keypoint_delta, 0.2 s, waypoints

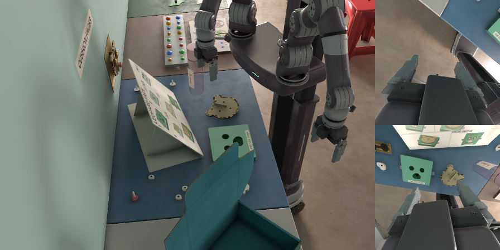R 20 905 1227, 0 100 0, -44 0 90, 94. L 402 966 842, 0 100 0, -44 0 90, 94. Base. Camera 1229, -5 70 71, 100 6 0

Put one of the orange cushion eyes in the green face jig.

R495503507483499536518499464 L502500500499500501499500501 B500500500
